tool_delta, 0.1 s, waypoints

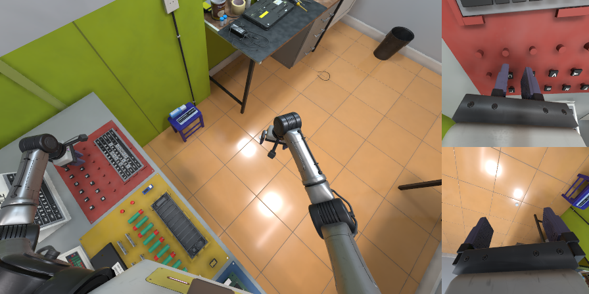R 239 713 300, 0 100 0, -97 0 26, 94. L -644 733 225, 0 100 0, 49 0 -87, 26. Camera 772, 0 93 36, 100 0 0

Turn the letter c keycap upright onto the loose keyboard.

R500500499500500501500 L479491505501499471500
